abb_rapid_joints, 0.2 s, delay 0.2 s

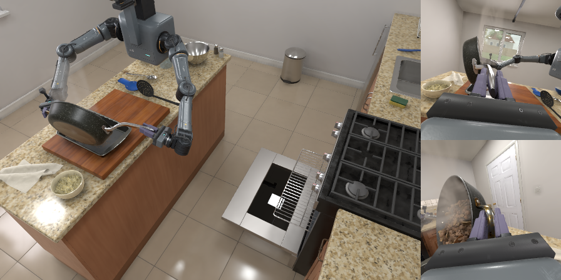R joints 81 25 -112 61 44 9 -82, 761 -38 1180, 62 73 27, 76 -65 -1, 19. L joints 62 46 -55 25 27 111 -70, 600 457 1184, 15 -96 24, -99 -15 0, 20. Torso joints 529. Base. Camera 1288 1261 2130, -59 -37 -72, -52 86 -2
T_ROB_R: MoveAbsJ [80.8,25.0,-112.4,60.8,44.1,9.1,-81.7], vmax, fine, tool0;
T_ROB_R: g_MoveTo 19.2;
T_ROB_L: MoveAbsJ [61.8,46.1,-55.5,24.9,26.5,110.6,-70.0], vmax, fine, tool0;
T_ROB_L: g_MoveTo 20.4;
Set_torso [529.3];
Set_base [0.0,0.0,0.0];

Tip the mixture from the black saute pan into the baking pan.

T_ROB_R: MoveAbsJ [79.8,25.2,-111.9,60.3,47.4,10.4,-82.8], vmax, fine, tool0;
T_ROB_R: g_MoveTo 0.0;
T_ROB_L: MoveAbsJ [59.7,48.6,-55.3,31.4,27.4,107.1,-73.4], vmax, fine, tool0;
T_ROB_L: g_MoveTo 0.8;
Set_base [0.0,-0.1,0.0];
